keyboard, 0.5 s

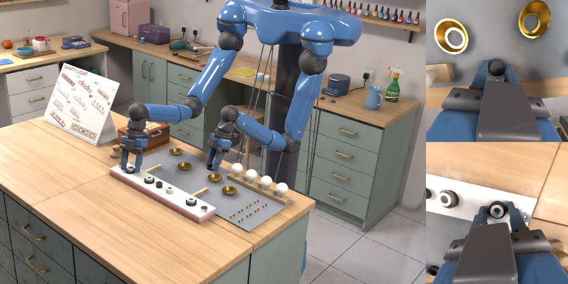R -285 950 1753, -11 94 -32, -95 0 32, 48. L 38 972 1850, -28 94 -19, -55 1 83, 39. Base. Camera 999, 2 43 90, 100 -4 0

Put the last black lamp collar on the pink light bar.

R> d37 r17 w49 e3 z23 L> a40 r26 s61 x8
